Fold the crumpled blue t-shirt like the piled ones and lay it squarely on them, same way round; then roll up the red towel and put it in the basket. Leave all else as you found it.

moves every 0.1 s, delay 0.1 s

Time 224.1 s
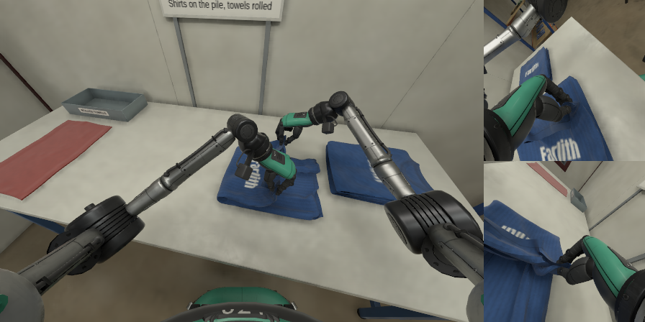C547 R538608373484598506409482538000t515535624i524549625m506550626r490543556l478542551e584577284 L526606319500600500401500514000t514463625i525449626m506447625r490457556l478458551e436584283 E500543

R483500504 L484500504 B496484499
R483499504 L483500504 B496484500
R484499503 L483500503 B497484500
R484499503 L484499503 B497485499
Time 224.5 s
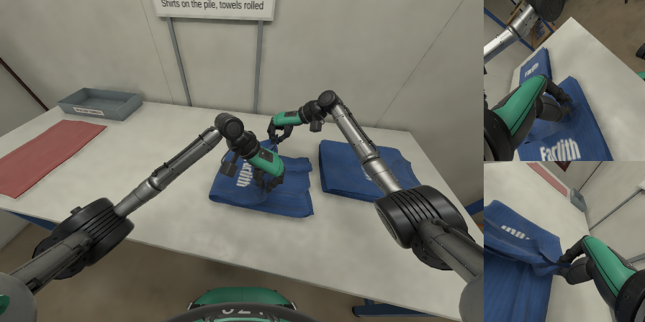C547 R531608375484598506409482538000t515535624i524549625m506550626r490543556l478542551e580577286 L518606321500600500401500514000t514463625i525449626m506447625r490457556l478458551e431584282 E500543

R485500503 L486499503 B497486499
R486500503 L486500503 B497487499
R487499503 L487500503 B497487500
R489499502 L488500503 B497488500
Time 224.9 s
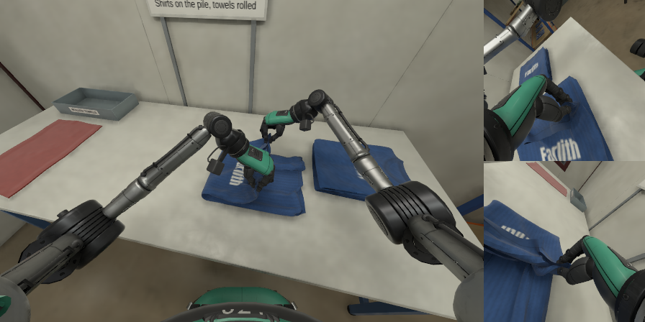C547 R524608376484598506409482538000t515535624i524549625m506550626r490543556l478542551e576576288 L512606322500600500401500514000t514463625i525449626m506447625r490457556l478458551e427584281 E500543

R490499502 L490499502 B497490500
R491500502 L491499501 B498491499
R491500501 L491500501 B498492499
R493500501 L494500501 B499494500
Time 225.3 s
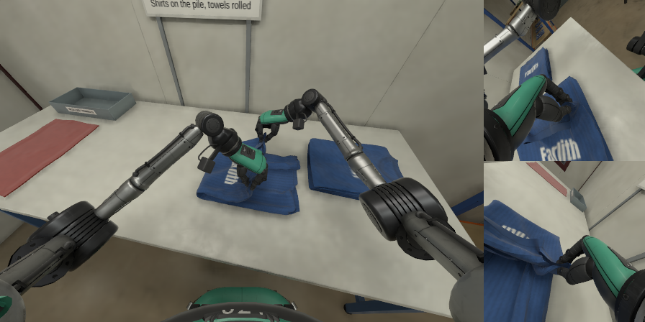C547 R520608377484598506409482538000t515535624i524549625m506550626r490543556l478542551e574575289 L508606323500600500401500514000t514463625i525449626m506447625r490457556l478458551e424584280 E500543

R496500501 L496500501 B499496500
R497499501
L498500500
hold
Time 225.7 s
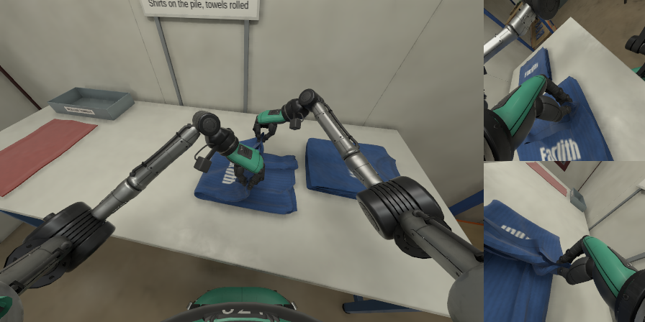C547 R518608378483598506409482538000t515535624i524549625m506550626r490543556l478542551e573575289 L506606324499600500401499514000t514463625i525449626m506447625r490457556l478458551e423584279 E500543

hold
hold
hold
hold
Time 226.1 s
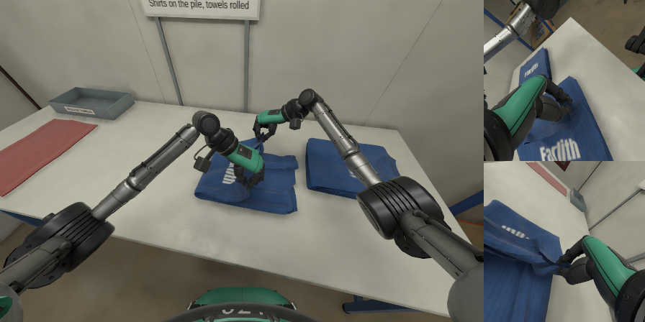C547 R518608378484598506409482538000t515535624i524549625m506550626r490543556l478542551e573575289 L506606324500600500401500514000t514463625i525449626m506447625r490457556l478458551e423584279 E500543

hold
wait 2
R501500500500500501500 L502500499500500502500
R502501499501500502500 L503501499500499503500
R504502499502500504500 L505502499501499505500
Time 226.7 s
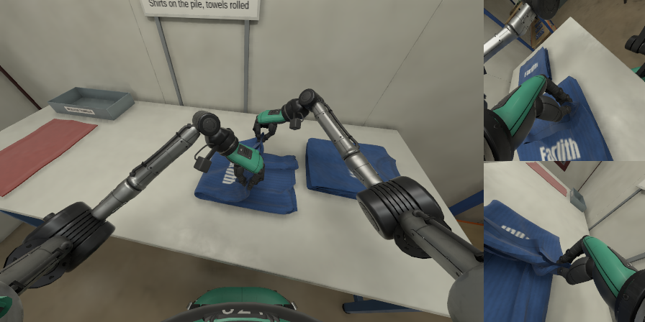C547 R519608378483598507409482537000t515535624i524549625m506550626r490543556l478542551e573575289 L507607324498600500401499514000t514463625i525449626m506447625r490457556l478458551e424584279 E500543

R506503499502500505500 L507503499501499507500
R507503498502500505500 L509503498501498508500
R507503498503500506500 L510504498501498509500
R507504498503499506500 L510504498501498510500
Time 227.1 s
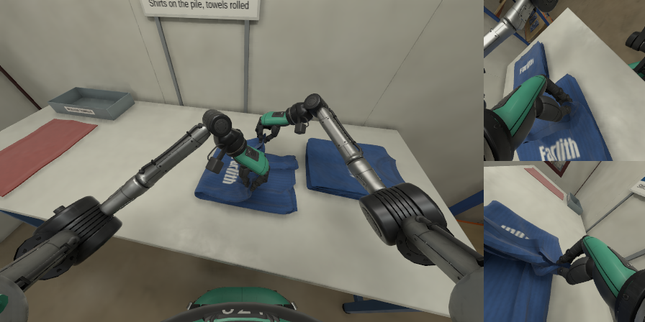C547 R521609377477597509411475537000t515535624i524549625m506550626r490543556l478542551e575578287 L509608323489599501401489512000t514463625i524449626m506447625r490457556l478458551e427582282 E500543

R507504499503500506500 L509504498501498510500m499520488
R508504499502500506500 L509503498501498509500
R508504498502500506500 L509504498501498509500t508455474
R507504498503500506500 L509504498501498509500
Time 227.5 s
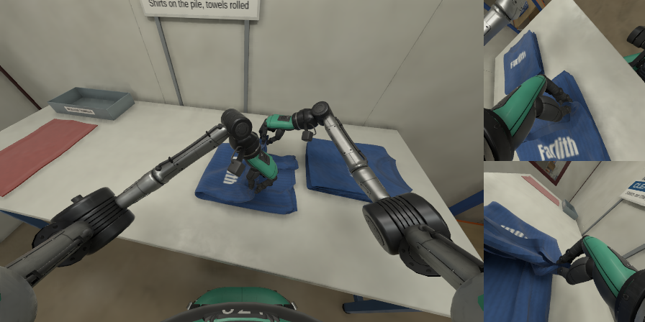C547 R523611377468594513413466536000t515535624i524549625m506550626r490543556l478542551e577581284 L512610322475597501404475509000t514464625i524449626m506448625r490457556l478458551e433580286 E500543

R507504499503500506500 L510504498501498509500e514490510
R508505498503500506500m497477485 L511504498501498509500e512485512
R508505498503500507500 L510506499501498509500e515488510
R508507498502500507500 L511508498501498509500
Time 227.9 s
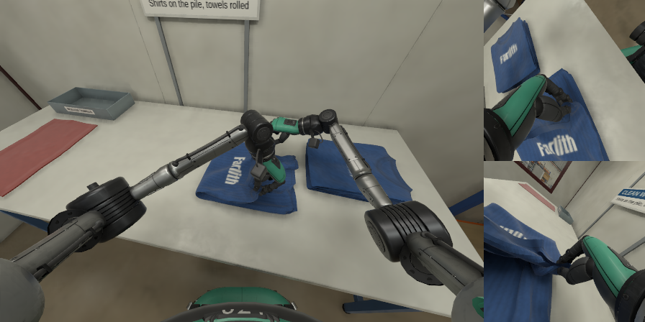C547 R526613377460590517417456534000t515535624i524549625m506550626r490543556l478542551e577583281 L516612322462592501408462506000t514464625i524450626m506448625r490457556l478458551e439576290 E500543

R508508498502500506500 L511509497501498510500
R509509498503500506500 L512510497501498510500
R510511497503499506500 L513511497501498509500
R511512497503499506500 L514513497501499509500
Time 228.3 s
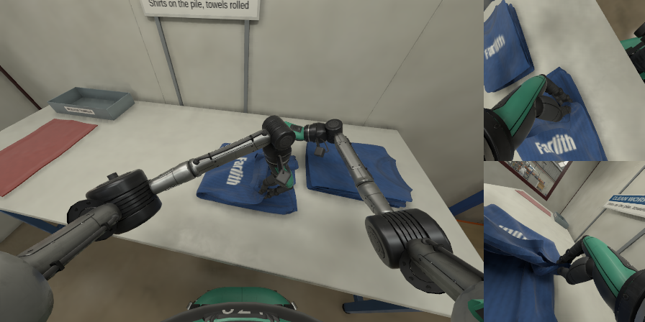C547 R530616376451585520421447532000t515535624i524549625m507550626r490543556l478542551e578586279 L520615321449586501414449503000t513464625i524450626m506448625r490457556l478458551e449573292 E500543

R511513497502500506500 L515513497501499509500e525490502
R510512498502500506500 L514513497500499508500e523486504
R508510498502500505500 L511511498500499507500e520486503
R506508498502500503500 L508509498500499505500e516490502
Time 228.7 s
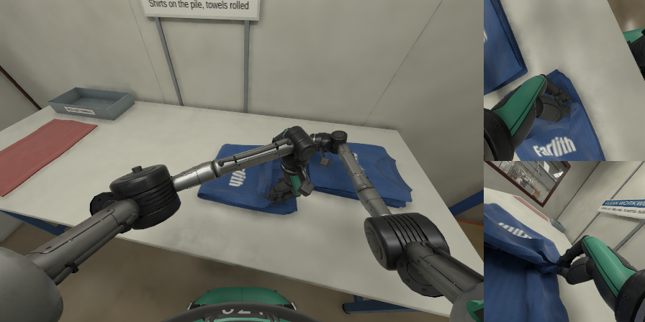C547 R534621375443579523426439530000t515535624i524549625m507550626r490543556l478542551e577586278 L526621320438578500422438501000t513464625i524450626m506448624r490457556l478458551e459570293 E500543

R505505499501500502500 L506505498501499503500e511493501
R502503499 L503503499e506497501
L501501500500500501500
R500500500500500500500
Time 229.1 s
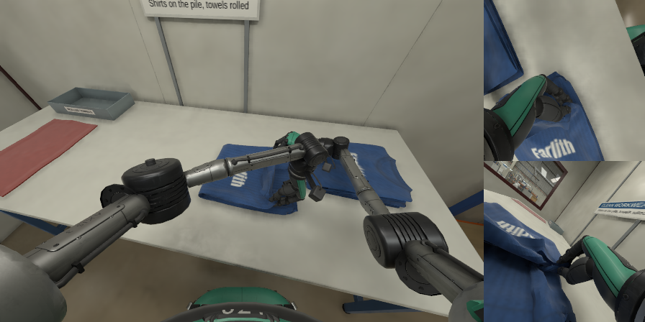C547 R536624375441577524429436529000t515535624i524549625m507550626r490543556l478542551e576586279 L528624319433574500426433499000t513464625i524450626m506448624r490457556l478458551e464566294 E500543

R500499500
hold
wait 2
R501500500
hold
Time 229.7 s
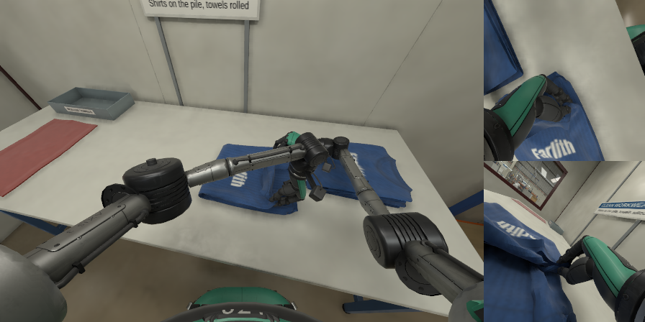C547 R536624375441577524429436529000t515535624i524549625m507550626r490543556l478542551e577586279 L528624319433574500426433500000t513464625i524450626m506448624r490457556l478458551e465566294 E500543

hold
hold
L502500499500500499500
R501500499499500499500 L503501499500501498500e498497502
R502501499499500497500 L503501499500501497500e496495503
